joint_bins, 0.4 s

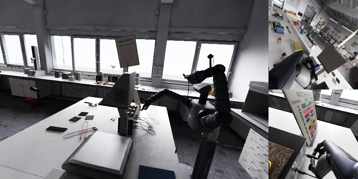R joints 108 20 -120 76 -103 89 -21, 676 -208 122, 44 4 -90, -9 -99 -9, 2, tips 18 34 106, 19 57 108, 6 45 63, -10 43 56, -22 41 51. L joints 149 58 -66 89 -106 112 -68, 389 372 673, 82 -44 -38, -43 -90 10, 1, tips 17 -35 106, 19 -56 108, 6 -45 62, -10 -43 56, -22 -42 51. Torso joints 722. Base. Camera 642 1182 761, 11 -96 -25, -99 -13 7

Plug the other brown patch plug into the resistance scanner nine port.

126 125 128 119 126 124 122 0 128 128 128 128 128 128 128 128 128 128 128 128 128 128 128 128 128 128 128 128 128 128 0 128 128 128 128 128 128 128 128 128 128 128 128 128 128 128 128 128 128 128
